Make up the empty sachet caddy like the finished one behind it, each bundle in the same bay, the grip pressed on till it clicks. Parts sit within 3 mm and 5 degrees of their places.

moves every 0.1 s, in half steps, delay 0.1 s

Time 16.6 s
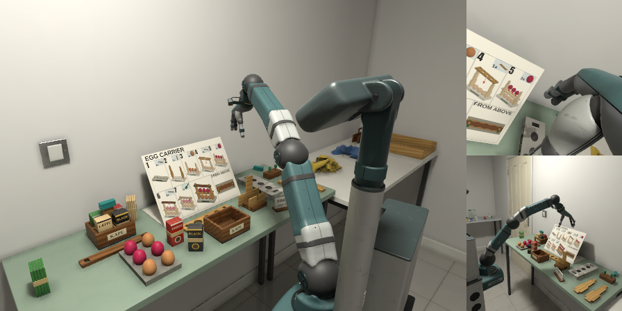C520 R506588565499600500469500595096t515488623i521606624m504606625e544579465

hold
R500498500
R500490500e500490500
R500480500e501478498
R500470500e501468498
R500462500e500462500
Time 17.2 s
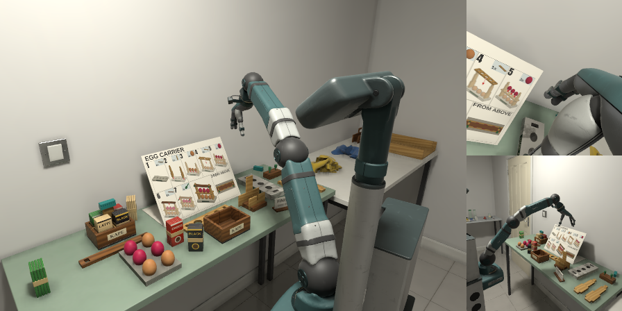C520 R506586565499600500469500595096t515488623i521606624m504606625e544577465

R500454500e498460503
R500448500e497464510
R500450500e497466510
R500456500e500462504
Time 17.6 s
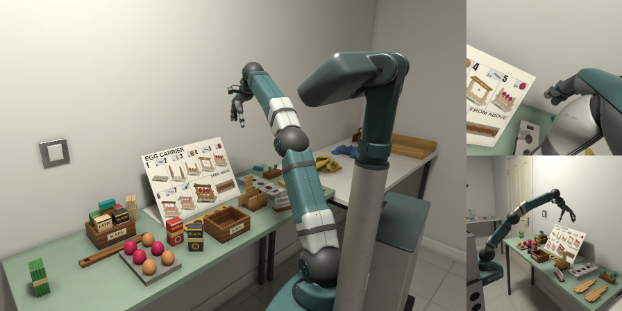C520 R506575565499600500469500595096t515488623i521606624m504606625e544569466

R500458500e500458500
R500458500e500458500
R500458500e500458500
R500460500e501458498
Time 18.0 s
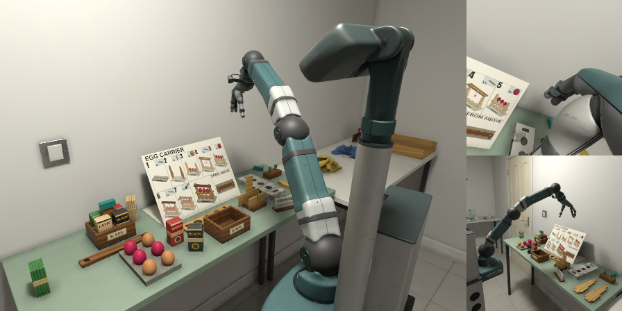C520 R506566565499600500469500595096t515488623i521606624m504606625e543560467

R500462500e502456497
R500460500e500458500
R500460500e500458500
R500458500e499460502
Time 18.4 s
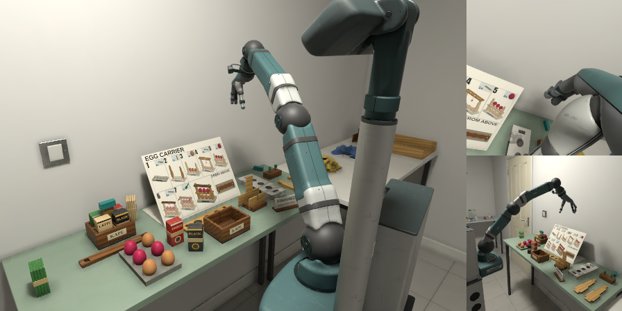C520 R506557565499600500469500595096t515488623i521606624m504606625e543551467

R500458500e500458500
R500458500e500458500
R500458500e500458500
R500460500e500458500
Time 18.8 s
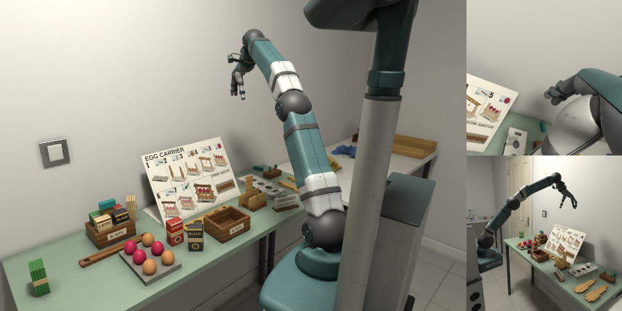C520 R506549565499600500469500595096t515488623i521606624m504606625e543542467

R500460500e501458498
R500458500e500458500
R500458500e500458500
R500460500e500458500
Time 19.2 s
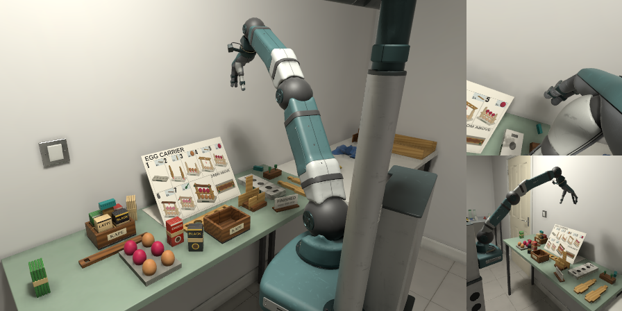C520 R506539565499600500469500595096t515488623i521606624m504606625e543534467

R500460500e501458498
R500460500e501456498
R500466500e502452492
R500476500e503456490
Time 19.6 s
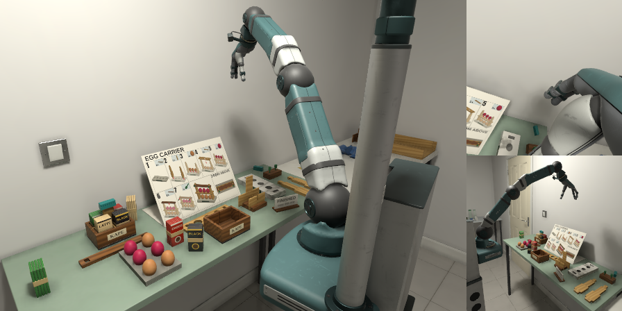C520 R506531565499600500469500595096t515488623i521606624m504606625e543524467

R500486500e501474494
hold
hold
hold
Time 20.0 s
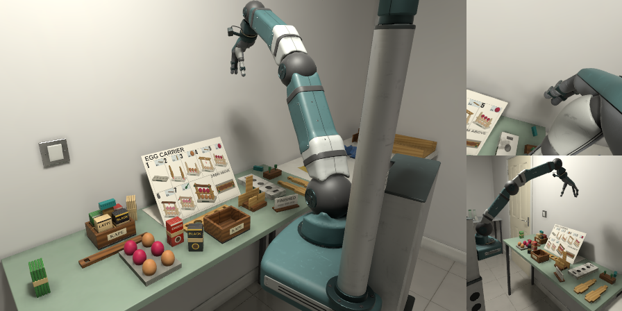C520 R506527565499600500469500595096t515488623i521606624m504606625e544518465

hold
Rt517508501i500497501m500490500
Rt527522500i500490503m500474500
Rt524534499i501472504m500475501
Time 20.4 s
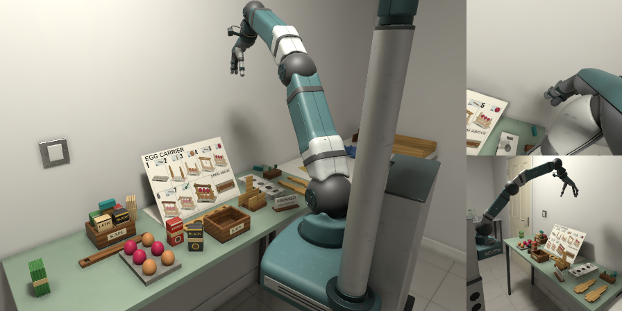C520 R506527565499600500469500595095t524492624i521604625m504600625e544518465

Rt514549495i502470503m499476499
Rt507539494i501470500m500475494
Rt505525495i499471495m501476493
Rt506510496i498475493m501478493
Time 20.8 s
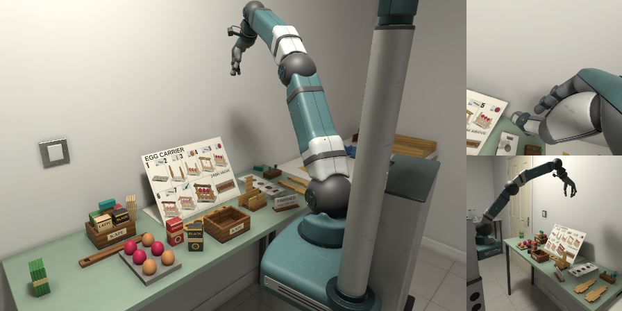C520 R506527565499600500469500595011t545541620i523568628m504566623e544518465

Rt507504497i498483493m501481493
Ri499489494
Ri499492494
hold
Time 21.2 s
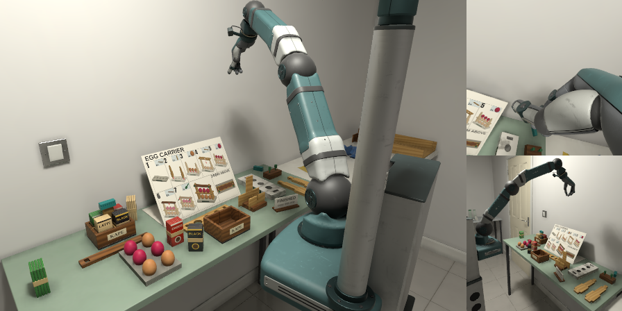C520 R506527565499600500469500595000t552548617i521545620m505544615e544518465

hold
R504526500499490490500
R509556501499476481500
R511586502497464473500
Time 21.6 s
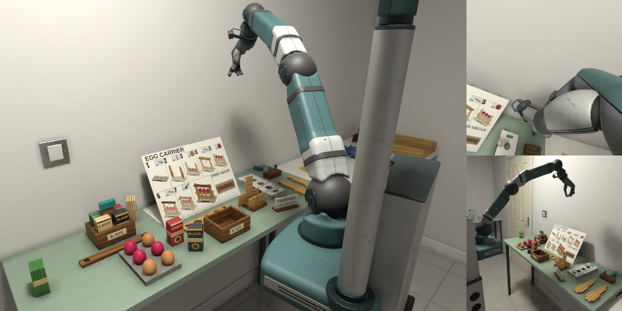C520 R507531565504600499464502593000t553548616i520541616m505543614e544518465

R513608501496454467500
R515620502495450465500
R516622500495448465500
R516622500494446466500
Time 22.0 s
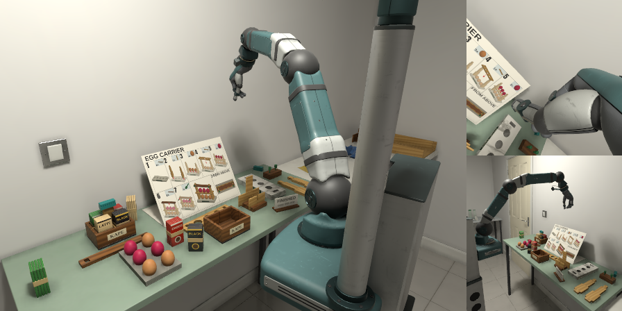C520 R511554565528596502437516576000t553548616i520541616m505543614e545516462

R518624501493444468500
R519624499493444468500
R519624499494444471500
R520622498493442473500
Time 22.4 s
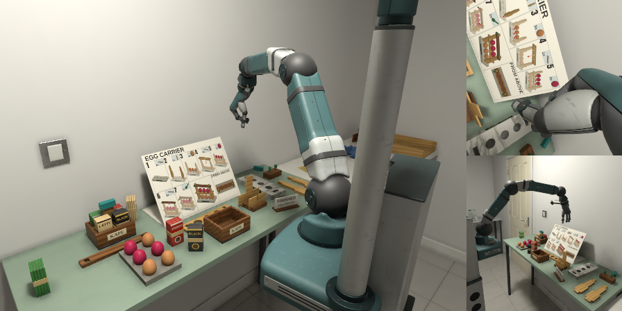C520 R516581566546587514418537544000t553548616i520541616m505543614e544518465

R520622498492442474500
R519622499491442476500
R520622498490442478500
R522620499491444481500
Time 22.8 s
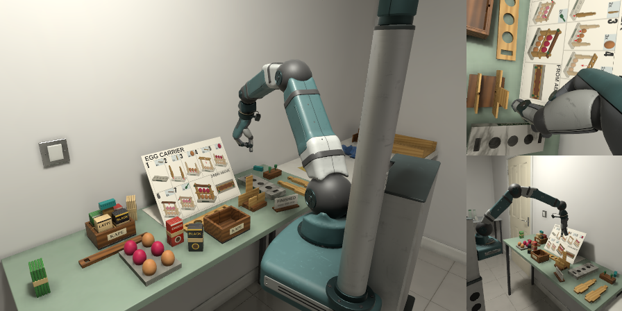C520 R520607566553579531416554504000t553548616i520541616m505543614e543523471

R520612498491448483500
R517588498491458488500
R513562498493468491500
R505532499498484496500
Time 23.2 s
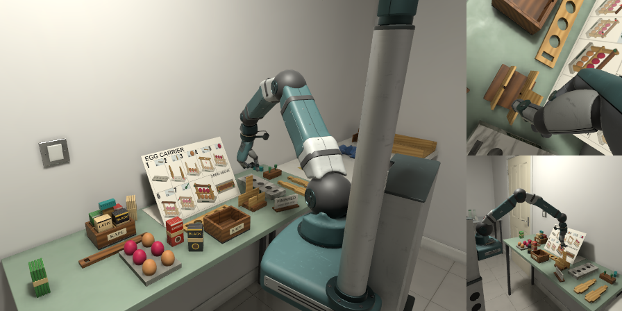C520 R524629567548576543427562472000t553548616i520541616m505543614e541530479

R501510498
R500500500500500500500
hold
R501502498
R510516487500496500500
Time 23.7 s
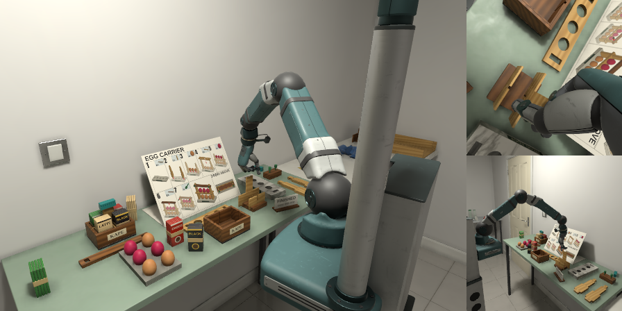C520 R524632567547576545429563468000t553548616i520541616m505543614e541532480

R518532478501494498500
R521546480
R519558488498498499500
R514570499498502499500
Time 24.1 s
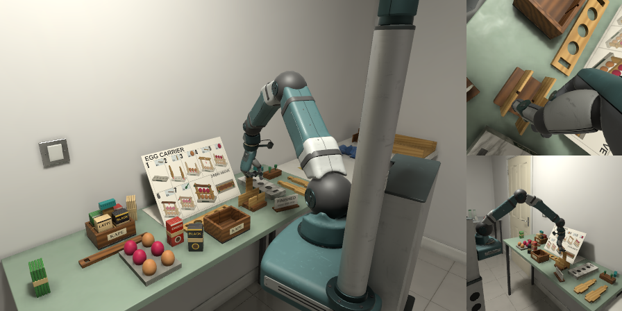C520 R528638563546575547430564467000t553548616i520541616m505543614e542532480

R510578506500504500500
R506574506500504500500
R502564501
R498548499
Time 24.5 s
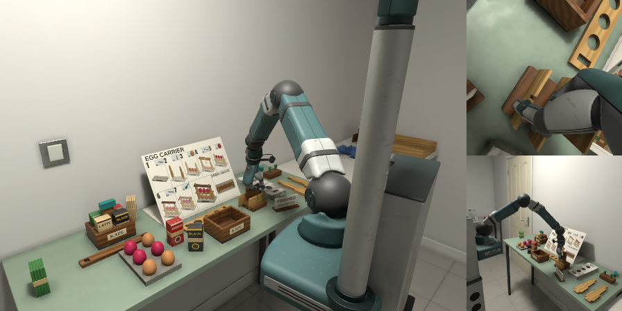C520 R530654564547576545430563467000t553548616i520541616m505543614e541539486

R498534499
R500518500
hold
hold
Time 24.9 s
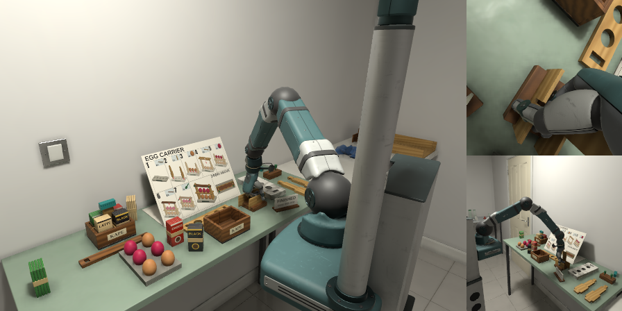C520 R530662564547576545430563468000t553548616i520541616m505543614e541544489

hold
Rt487508499
hold
Rt489507499
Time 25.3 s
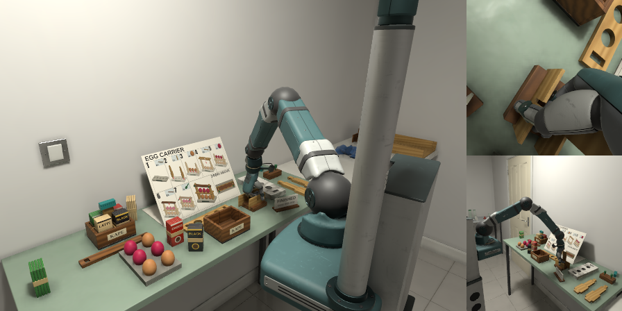C520 R530662564547576545430563468000t546551617i520541616m505543614e541544489

Rt491503500
Rt488503500
Ri500500499
Rt488504501
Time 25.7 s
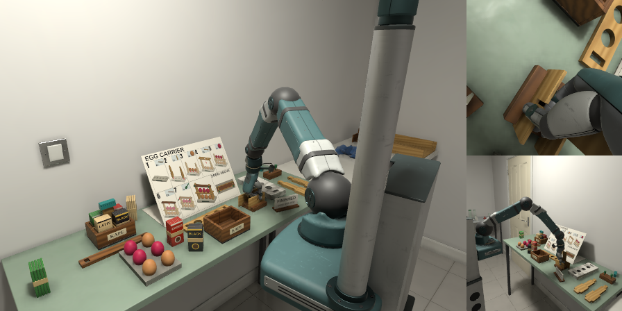C520 R530661564547576545430563468000t539554616i520542616m505543614e541544489

hold
hold
Rt491503500i500498498
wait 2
R500482500
R498460499
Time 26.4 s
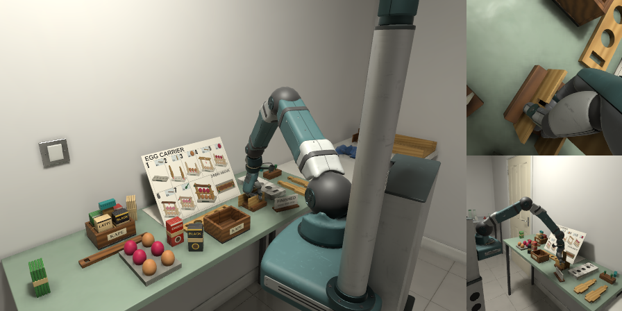C520 R530661564547576545430563467000t538555617i520543616m505543614e541544489

R499440495500504500500
R497432485497510501500
R493430468495522504500
R486436452493534505500
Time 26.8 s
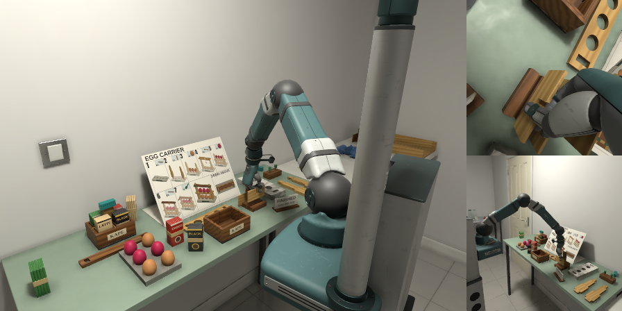C520 R530652563548576544429563469000t538556617i520543616m505543614e542537484

R474456441491548507500
R464480439491556507500
R459498436490564506500
R454506431490568506500
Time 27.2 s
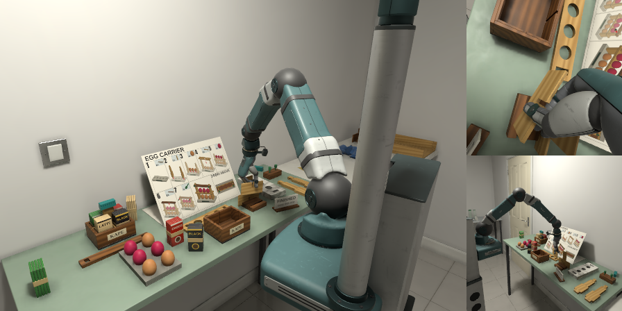C520 R525640550556580522419558491000t538556617i520543616m505543614e541529477

R456506425490570506500
R458502422489572503500
R458498422490572501500
R458500425492572502500
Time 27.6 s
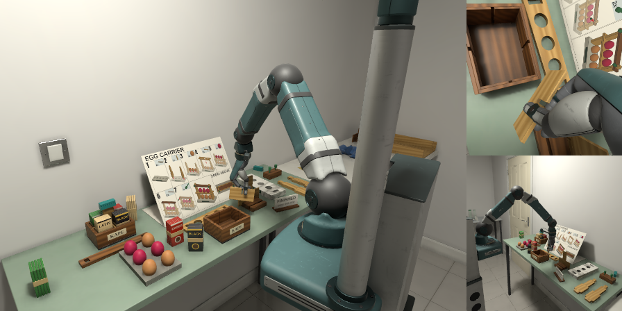C520 R516641533555582486423556529000t538556617i520543616m505543614e537525472

R460506426493570500500
R463514429494564499500
R471518443494552499500
R481518461497538498500
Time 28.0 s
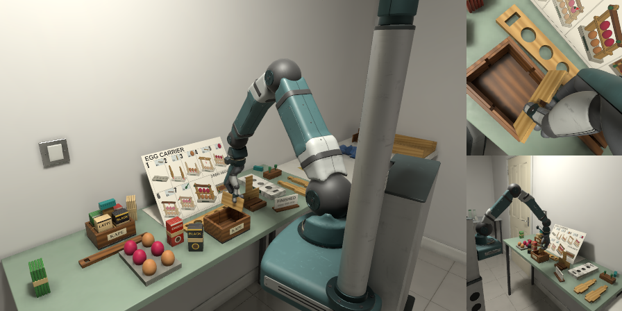C520 R508642517542581460442558557000t538556617i520543616m505543614e534522466

R491510481498520499500
hold
R500500500
hold
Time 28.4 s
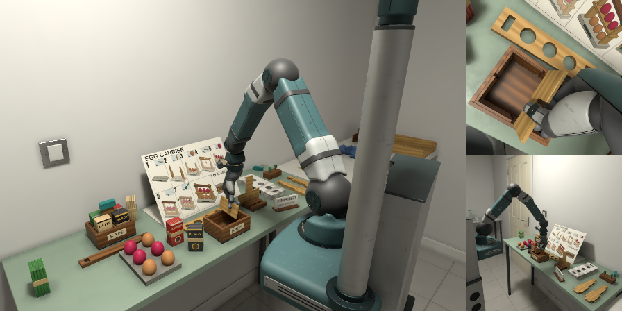C520 R504645510532580449457560568000t538556617i520543616m505543614e533522465

R500502500
R499508497500498500500
R498516496500496500500
R497518498
R498516499
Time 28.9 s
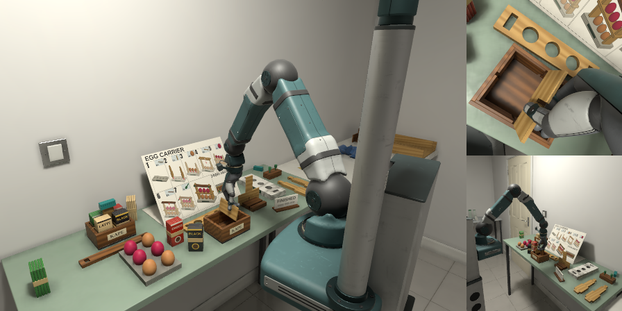C520 R504647509533580450456560567000t538556617i520543616m505543614e532523466

R500514500
R501512498
R500508500
hold
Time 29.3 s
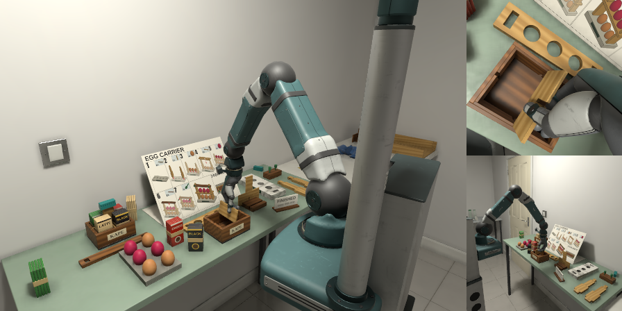C520 R503650509533580450456560567000t538556617i520543616m505543614e531524467

hold
hold
R496510495500504500500
R492518493500508500500
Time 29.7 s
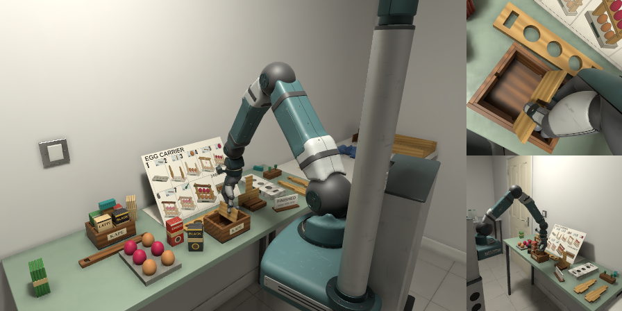C520 R503650509533580450456560567000t538556617i520543615m505543614e531524468

R492528493
R496534495500504500500
R498538499
R500538500
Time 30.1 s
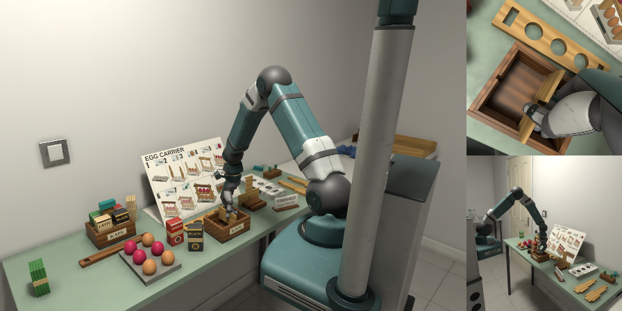C520 R502656508531580449459560568000t539555617i520543616m505543614e529527470

R500534500
R500526500
R500514500
R501506498
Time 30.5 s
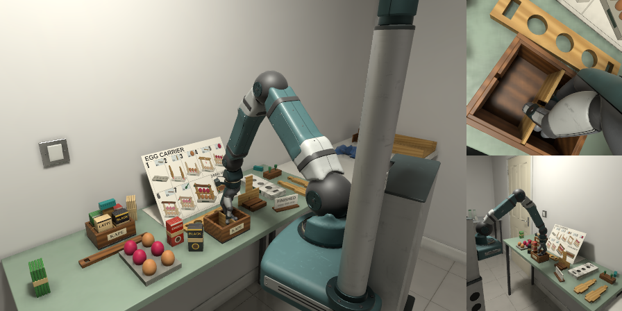C520 R502662508531580449458560569000t539555617i520542615m505543614e527531473

hold
hold
Rt506493502i500499501
Rt507490503
Rt507487504i500500501
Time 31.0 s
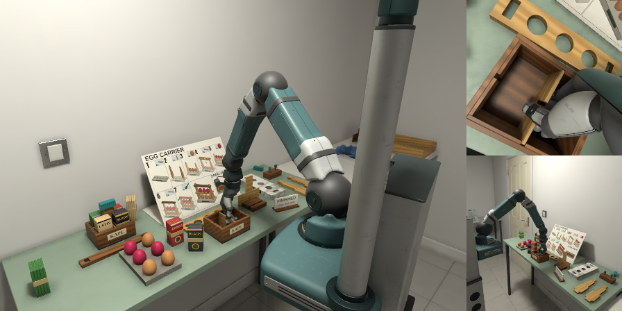C520 R502662508531580449458560569000t540554617i520541615m505543614e527531473

Rt506491502
Rt507502498
Rt507507495i500500501
Rt507509494
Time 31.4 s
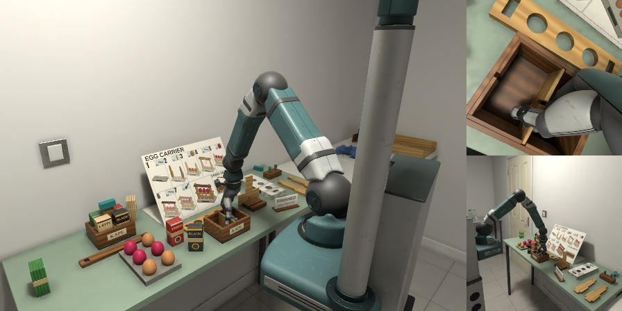C520 R502662508531580449459560569000t550543620i520541616m505543614e527531473

Rt507506495
Rt505503496
hold
hold
